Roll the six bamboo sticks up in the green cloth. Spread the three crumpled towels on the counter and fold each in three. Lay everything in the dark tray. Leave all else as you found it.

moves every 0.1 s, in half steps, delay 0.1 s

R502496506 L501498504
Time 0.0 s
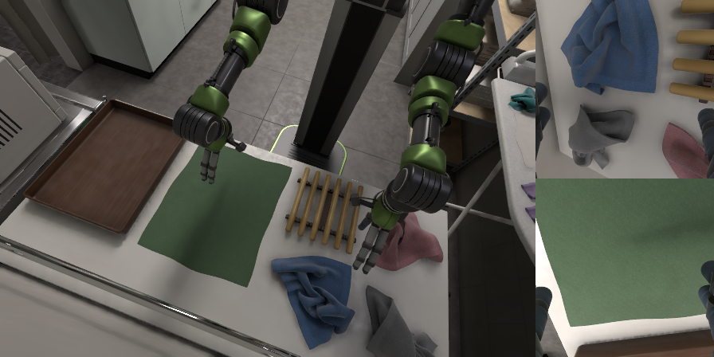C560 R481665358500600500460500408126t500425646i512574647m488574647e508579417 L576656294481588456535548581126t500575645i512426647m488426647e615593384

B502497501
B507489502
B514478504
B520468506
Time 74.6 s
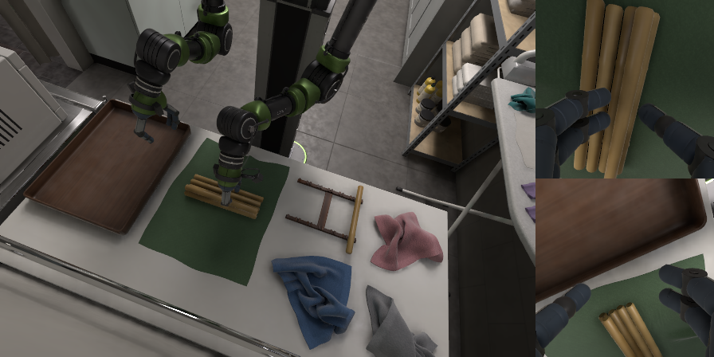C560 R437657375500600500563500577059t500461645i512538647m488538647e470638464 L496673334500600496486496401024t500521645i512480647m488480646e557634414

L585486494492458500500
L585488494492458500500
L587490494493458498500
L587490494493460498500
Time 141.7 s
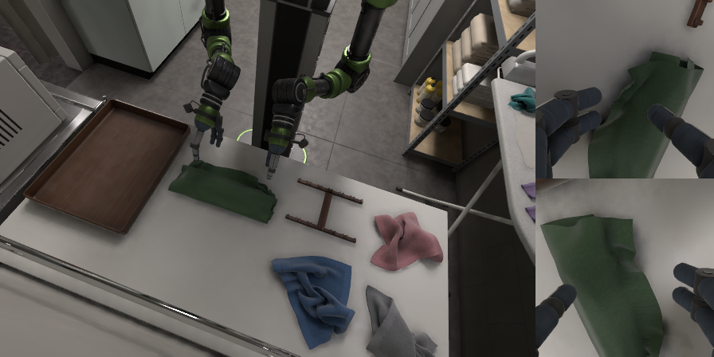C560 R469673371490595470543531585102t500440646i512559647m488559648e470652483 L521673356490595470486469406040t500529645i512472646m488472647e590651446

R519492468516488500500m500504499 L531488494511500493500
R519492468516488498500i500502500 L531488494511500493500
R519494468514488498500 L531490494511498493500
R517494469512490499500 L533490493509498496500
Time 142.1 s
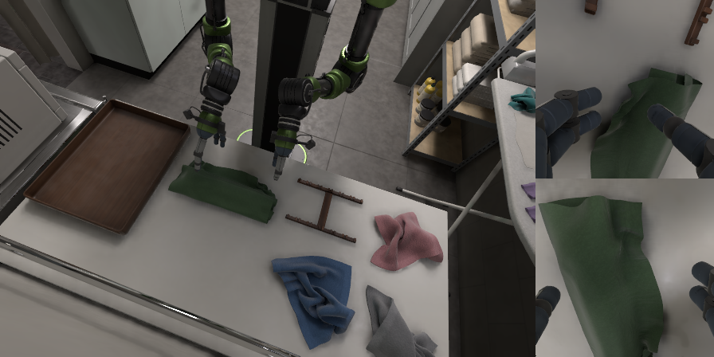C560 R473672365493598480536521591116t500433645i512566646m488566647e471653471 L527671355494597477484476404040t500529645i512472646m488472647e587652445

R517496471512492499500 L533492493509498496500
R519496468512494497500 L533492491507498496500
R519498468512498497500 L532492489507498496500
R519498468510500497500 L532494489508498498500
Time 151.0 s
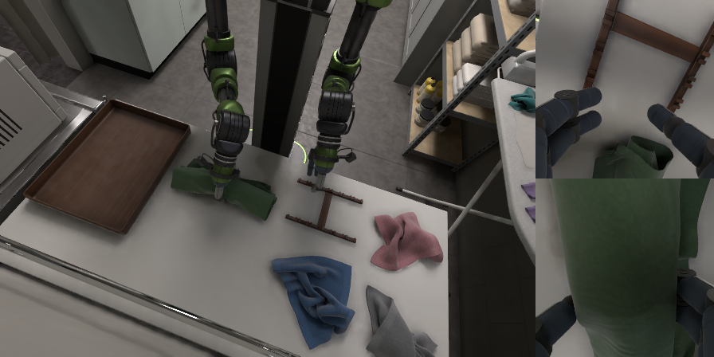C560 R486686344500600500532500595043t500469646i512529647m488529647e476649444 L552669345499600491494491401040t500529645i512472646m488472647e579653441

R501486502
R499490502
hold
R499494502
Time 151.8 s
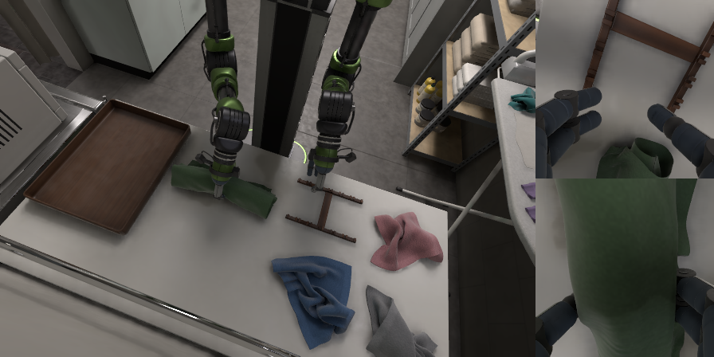C560 R486684344500600500532500595043t500469646i512529647m488529647e476649443 L552669345499600491494491401040t500529645i512472646m488472647e579653441

hold
R499490502
R499484502500502500500
R497470503
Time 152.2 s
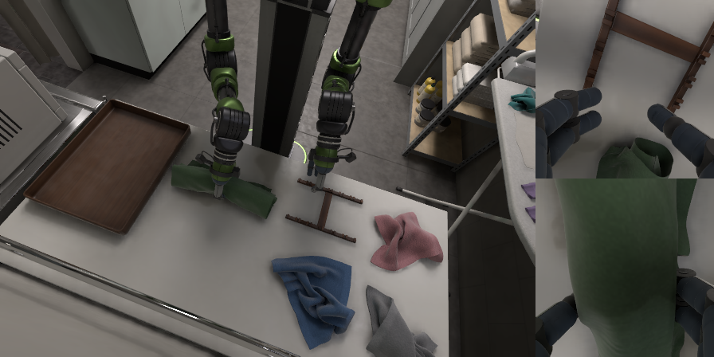C560 R485683344500600500532500595043t500469646i512529647m488529647e476649443 L552669345499600491494491401040t500529645i512472646m488472647e579653441

R495460503500504500500
R489444505500508500500
R479438506500512500500
R463438510500518500500
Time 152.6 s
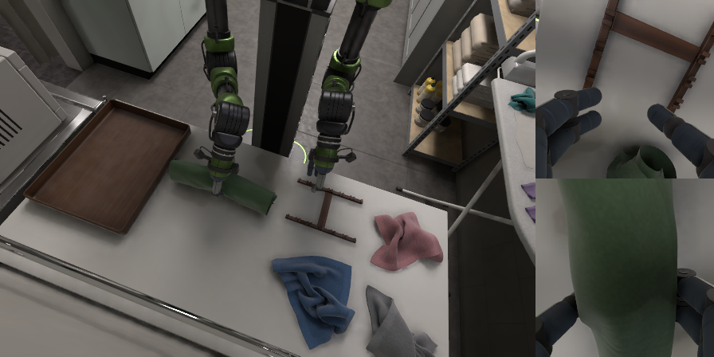C560 R484675344500600500536500593043t500469646i512529647m488529647e477649441 L552669345499600491494491401040t500529645i512472646m488472647e579653441

R450450513500524500500
R439464518500528500500
R432478518499530502500t500497500i500503500m500504500
R431484520499532502500m500504500
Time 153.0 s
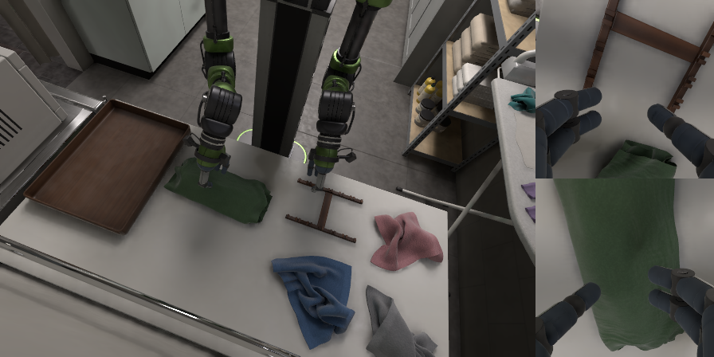C560 R475668346500600499549500587041t500470646i512528647m488528647e475648440 L552669345499600491494491401040t500529645i512472646m488472647e579653441

R429486521499532502500
R429486521499532502500i500502500
R429486521499530502500
R429488521499530502500
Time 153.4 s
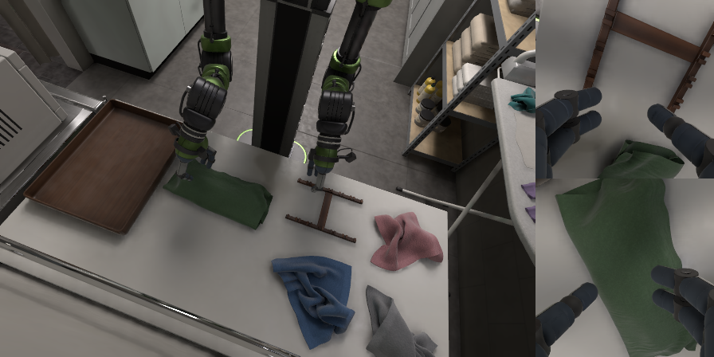C560 R461665350499600498566502575047t500467646i512531647m488532647e472649441 L552669345499600491494491401040t500529645i512472646m488472647e579653441

R427490519499530502500
R427492521499532502500
R427492521499532502500
R427494521499532502500
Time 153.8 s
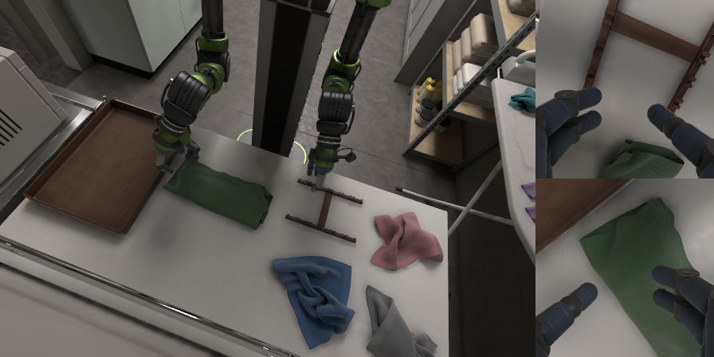C560 R450664353498600498578503563047t500467646i512532647m488532647e470649441 L552669345499600491494491401040t500529645i512472646m488472647e579653441

R427494521499530502500
R429496521499530502500
R429498521499530504500
R431500520499532504500
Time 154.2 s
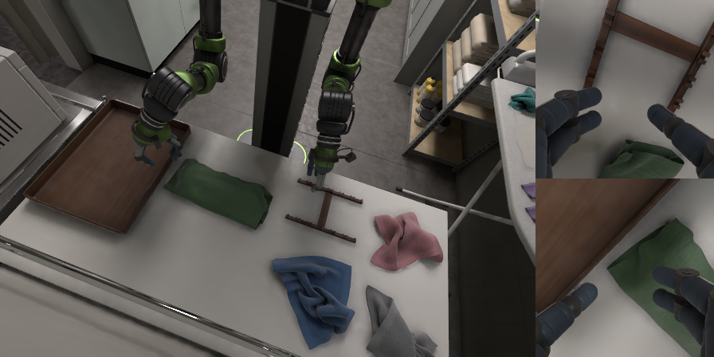C560 R435663356496600497589505545048t500467646i512532647m488532647e467649441 L552669345499600491494491401040t500529645i512472646m488472647e579653441

R431500520499532504500
R435500519499532502500
R435500519499530504500
R437502519501530504500
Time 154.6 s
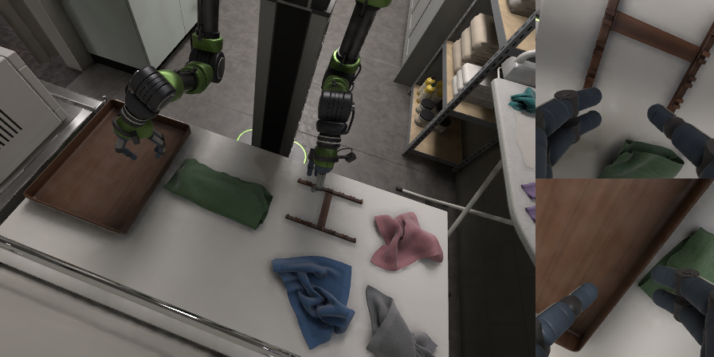C560 R423664360494600498596507527048t500467646i512532647m488532647e464648440 L552669345499600491494491401040t500529645i512472646m488472647e579653441

R437502519501530504500
R438502516499532504500
R439502518499532504500
R441502518499532504500
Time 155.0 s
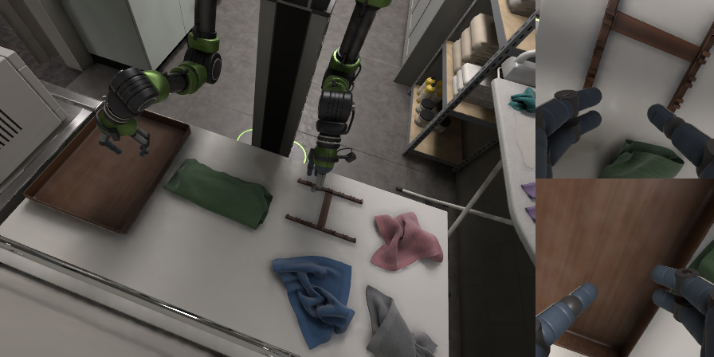C560 R412664363491600499599509508048t500467646i512532647m488532647e461647438 L552669345499600491494491401040t500529645i512472646m488472647e579653441

R441504518501530504500
R441504518501530504500
R439506518502530506500
R437508519500530508500
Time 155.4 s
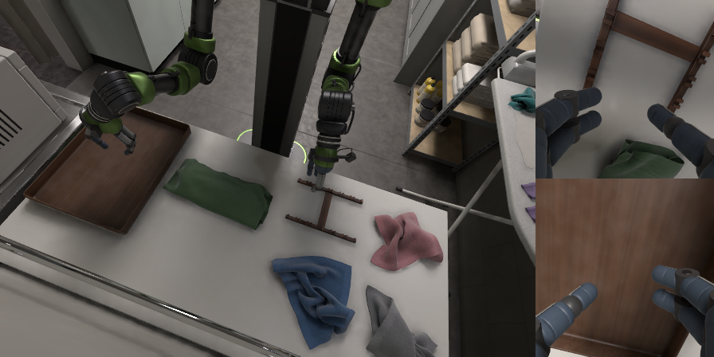C560 R402665365490599501599510491048t500467646i512532647m488532647e457646436 L552669345499600491494491401040t500529645i512472646m488472647e579653441

R437508519500530508500
R439514520501526510500
R443518519504524514500
R457524516504516515500
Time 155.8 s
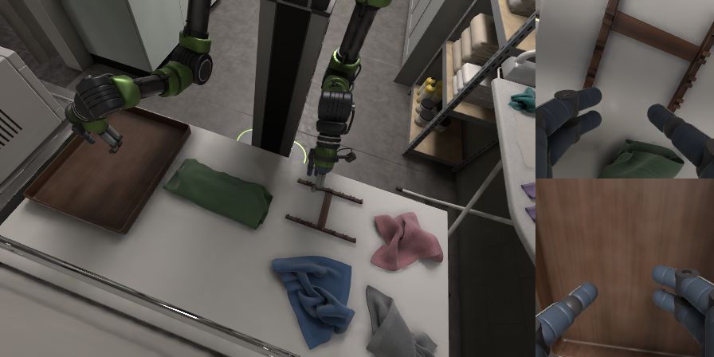C560 R391667368485599504595515475048t500467646i512532647m488532647e453644434 L552669345499600491494491401040t500529645i512472646m488472647e579653441

R472526512504510515500
R486524508504506514500
R493518506
hold
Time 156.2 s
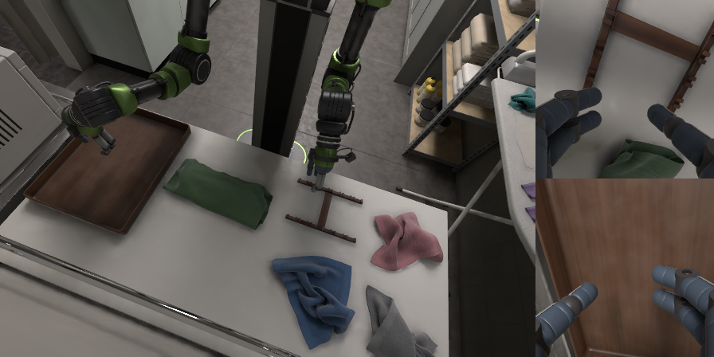C560 R385672370477597508592525469048t500467646i512532647m488532647e453644434 L552669345500600491494491401040t500529645i512472646m488472647e579653441

R501502502501500502500
hold
hold
hold
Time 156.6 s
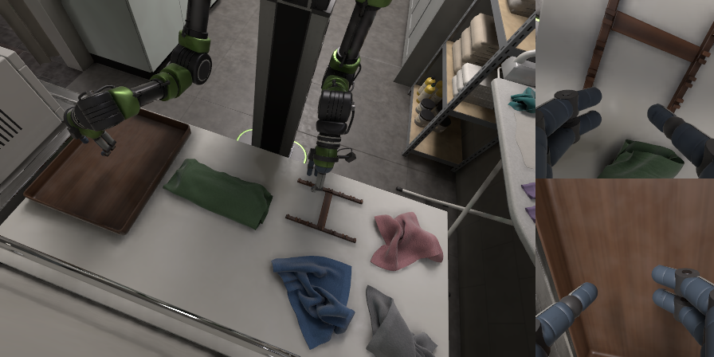C560 R385673370476597508591526469048t500467646i512532647m488532647e454645435 L552669345500600491494491401040t500529645i512472646m488472647e579653441

R506496500500496500500t500492500i500508500m500508500 L494500502500502500500t500509500i500492500m500491500
R515494496499492498500t500483500i500517500m500517500 L487500499t500517500i500483500m500483500
R529490492498484494500t500476500i500524500m500524500 L474500496502506499500t500524500i500476500m500475500
R543488489498476492500t500473500i500528500m500527500 L463500493502508499500t500527500i500472500m500472500
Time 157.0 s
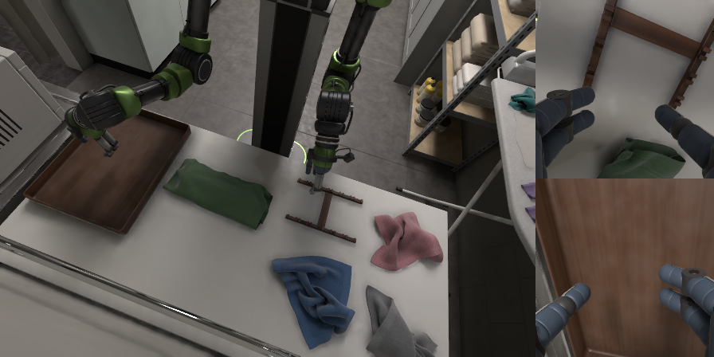C560 R388672369477597506594524474083t500449646i512549647m488550647e455645435 L549669345500600492491492401076t500547646i512454647m488454647e579653440

R556486485497470490500t500473499i500528499m500528499 L452502490502510499500t500527500i500476500m500471499
R563486481497464490500t500482500i500519500 L446502490502510501500t500523500i500477500m500477500
R567486480497462490500t500489499i500511499 L444504490502510501500i500484500
R569488480499462490500m500504500 L444504490504510501500t500507500m500494500
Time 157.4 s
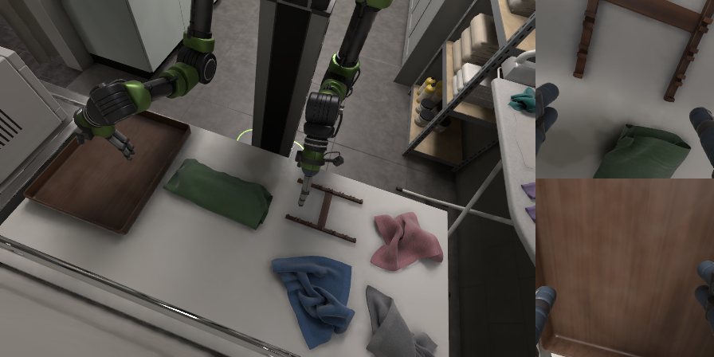C560 R399670365482598501598518495126t500426646i512573647m488573646e458647439 L540669343499600493485493401126t500574646i512427647m488427647e577653435

R569490480499462490500 L444504490502510499500
R569494480502462491500t500499500 L444504490502510499500t500501500
R567498480502462493500 L447504493502510499500
R567500480502462493500 L447502493502510501500
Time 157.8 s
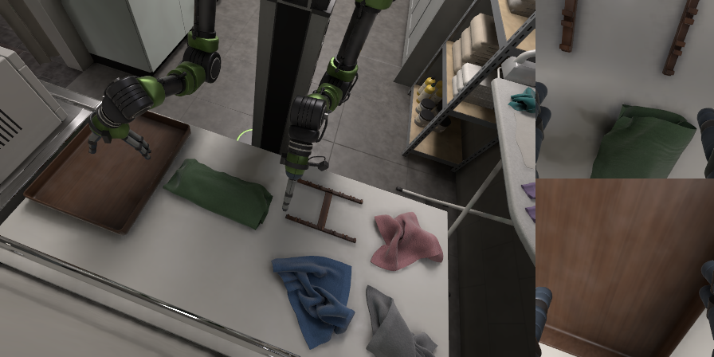C560 R410669362486599498598514515126t500425645i512574646m488574647e462648441 L531670341500600495480495402126t500575646i512426647m488426647e574653429

R568502482500462494500 L449504495502510501500
R568500482500462494500 L449504495502510501500
R568502482500462494500 L451504496502510499500
R566502485503462495500 L452504498500508500500
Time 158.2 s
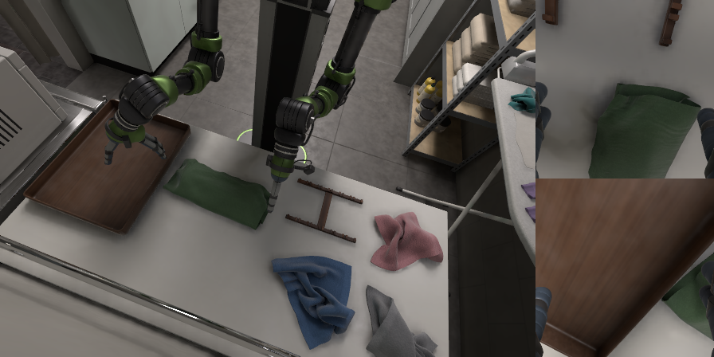C560 R424669358491600497591510540126t500425645i512574646m488574647e465649443 L521671340500600497473497404126t500575646i512426647m488426647e570652424

R564504485503462495500 L454504498500508500500
R564504485503460495500 L454504498502508499500
R564504485501460496500 L456504497502508499500
R566504485501460496500 L456506497502508499500
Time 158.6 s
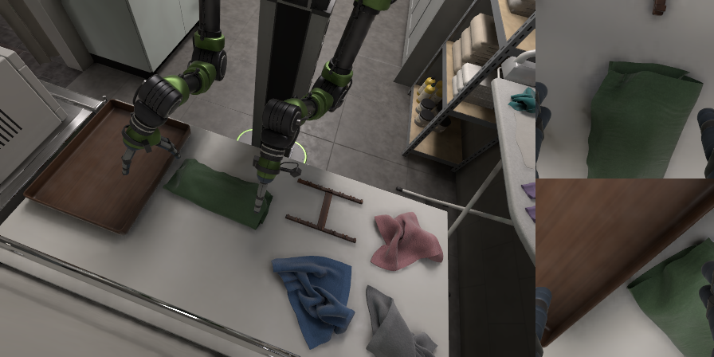C560 R435670355494600497579507561126t500425645i512574646m488574647e467650445 L512672339500600498469498405126t500575646i512426647m488426647e567652421

R567506487501462496500 L458508497501506502500
R567508487501462496500 L457508495501506502500
R567510487501462498500 L459510494500506500500
R570512484501462498500 L459512492500506500500
